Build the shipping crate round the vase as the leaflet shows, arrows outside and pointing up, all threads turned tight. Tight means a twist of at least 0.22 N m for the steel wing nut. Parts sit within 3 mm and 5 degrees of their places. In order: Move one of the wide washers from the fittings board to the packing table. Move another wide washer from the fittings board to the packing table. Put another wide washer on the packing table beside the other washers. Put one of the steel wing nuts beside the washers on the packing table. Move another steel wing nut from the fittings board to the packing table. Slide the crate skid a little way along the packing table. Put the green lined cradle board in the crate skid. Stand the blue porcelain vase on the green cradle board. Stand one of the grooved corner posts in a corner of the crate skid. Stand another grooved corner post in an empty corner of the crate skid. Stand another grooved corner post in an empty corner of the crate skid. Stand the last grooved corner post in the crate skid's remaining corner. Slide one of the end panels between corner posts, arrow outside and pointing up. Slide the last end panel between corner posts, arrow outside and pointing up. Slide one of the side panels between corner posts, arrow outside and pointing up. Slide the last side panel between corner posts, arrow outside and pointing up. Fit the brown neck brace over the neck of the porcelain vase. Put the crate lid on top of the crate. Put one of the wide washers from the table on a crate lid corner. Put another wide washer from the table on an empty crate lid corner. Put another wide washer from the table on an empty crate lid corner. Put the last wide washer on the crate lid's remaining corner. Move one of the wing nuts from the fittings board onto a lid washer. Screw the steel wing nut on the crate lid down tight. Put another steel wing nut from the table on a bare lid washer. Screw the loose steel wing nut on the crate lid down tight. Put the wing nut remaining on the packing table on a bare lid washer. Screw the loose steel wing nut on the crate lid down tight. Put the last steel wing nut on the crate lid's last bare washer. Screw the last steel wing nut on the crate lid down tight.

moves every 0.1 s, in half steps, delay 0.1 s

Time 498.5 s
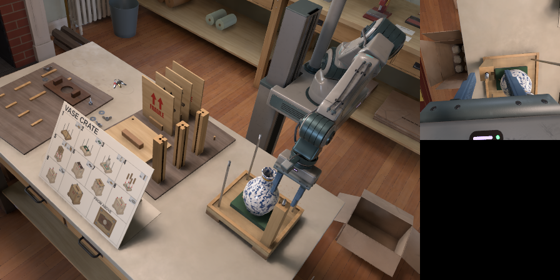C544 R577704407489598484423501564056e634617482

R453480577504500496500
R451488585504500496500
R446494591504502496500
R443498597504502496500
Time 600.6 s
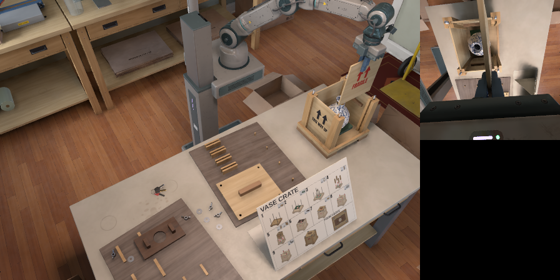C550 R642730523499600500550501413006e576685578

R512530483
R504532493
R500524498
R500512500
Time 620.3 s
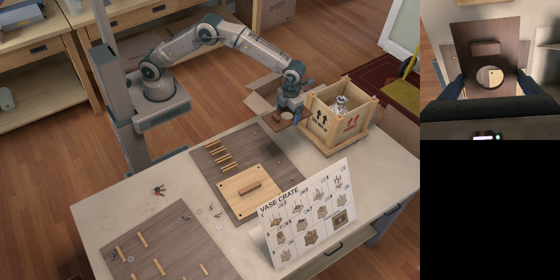C550 R569769501500600500550500413099e493686539

B524500500
B537500499
B548500499
B556500499
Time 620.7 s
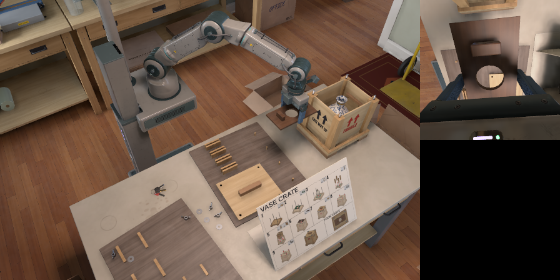C550 R579769506500600500550500413099e505686547

B562500498
B566500498
B567500498
B565500498
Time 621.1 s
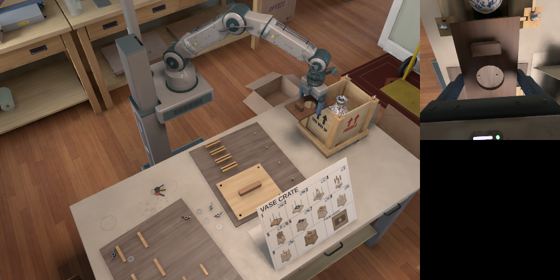C550 R598769517500600500550500413099e522686557

B560500498
B552500498
B543500499
B532500499
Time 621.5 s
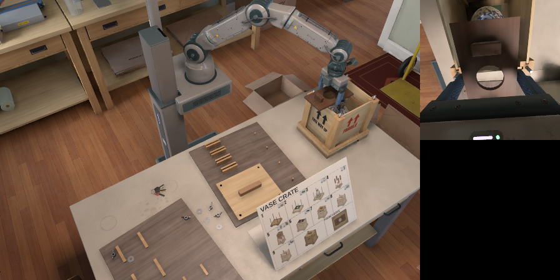C550 R622769531500600500549500413099e548686571

B519500500
hold
hold
hold
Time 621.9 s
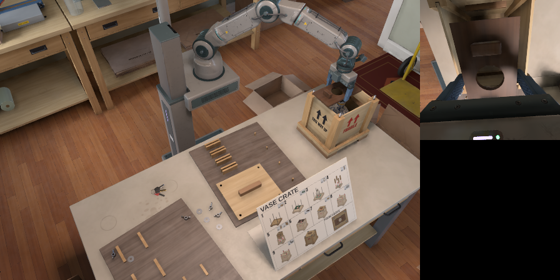C550 R628769534500600500549500413099e552686574

hold
hold
hold
R507500504
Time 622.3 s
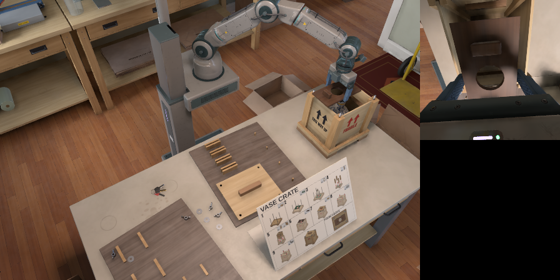C550 R628769534500600500549500413099e552686574

R521504511
R538510519
R548514525500498500500
R541522523
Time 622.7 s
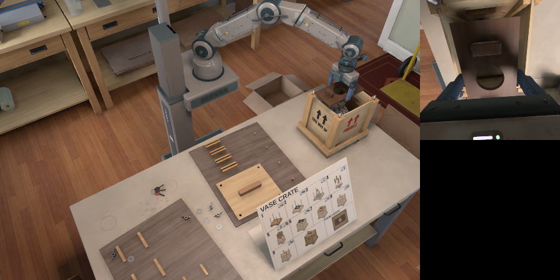C550 R632770536500600500549500413099e555689574

R528530514
R514532507
R505530503
R500520502
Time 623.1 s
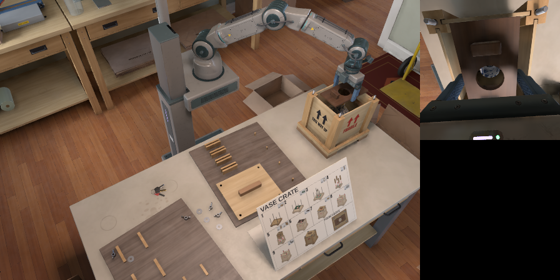C550 R638776539500600500550500413099e560696574

R500510500
R500504500
hold
hold
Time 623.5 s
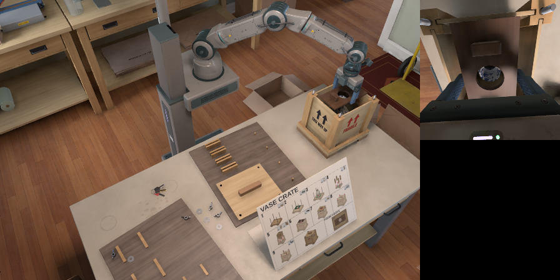C550 R639779539500600500550500413099e561697574

hold
R500498500
hold
R500498498
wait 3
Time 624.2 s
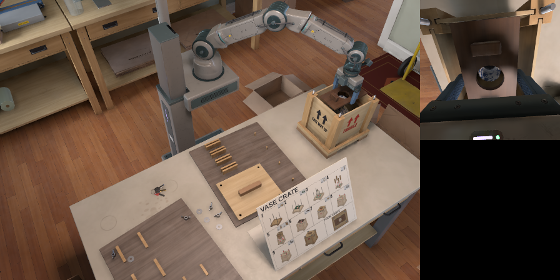C550 R638779539500600500550500413099e561697574

hold
R499500502
R499504502
R500508502
R500510500
R500510500
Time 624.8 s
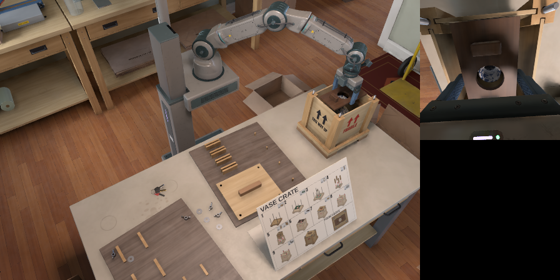C550 R638781539500600500550500413099e561697574

R498510500
R498512500
R500512500
R500512500
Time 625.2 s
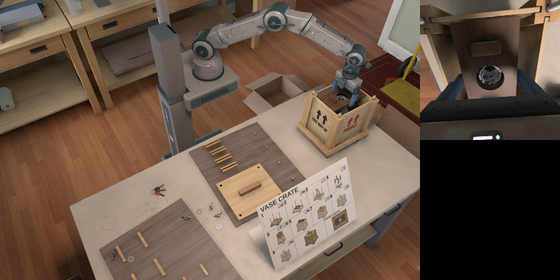C550 R638783539500600500550500413099e561698574

R500510500
R500508500
hold
hold
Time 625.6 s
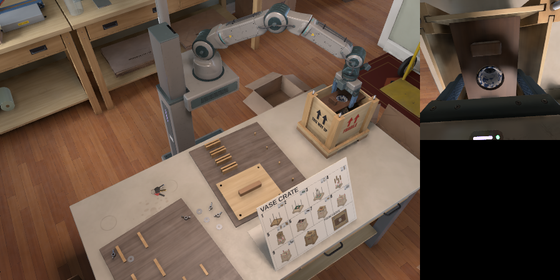C550 R638785539500600500550500413099e562699574

hold
R498506500
R500518500
R500532500
R500538500
